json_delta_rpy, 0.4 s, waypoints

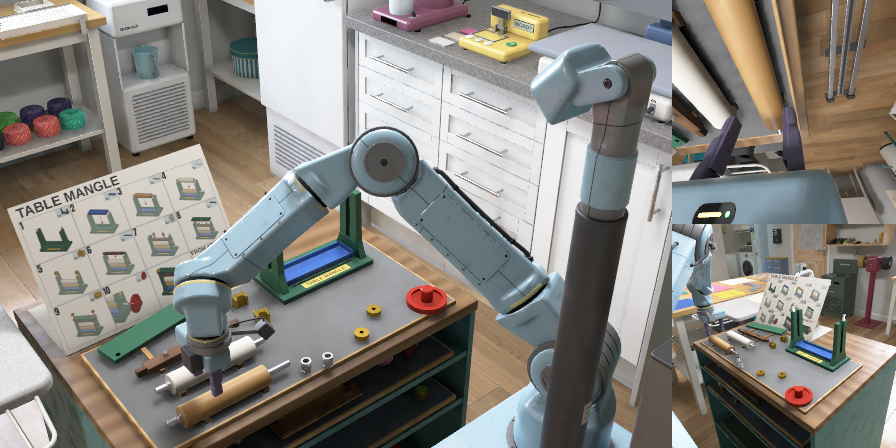R 440 399 85, 0 0 -100, -100 0 0, 51. Base. Camera -482 853 1005, 68 -52 -52, -61 -79 -2

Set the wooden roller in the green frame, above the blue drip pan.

{"arm": {"position": {"x": 5.1, "y": -0.8, "z": -48.5}, "rotation": {"roll": 0.0, "pitch": 0.0, "yaw": 0.1}}}
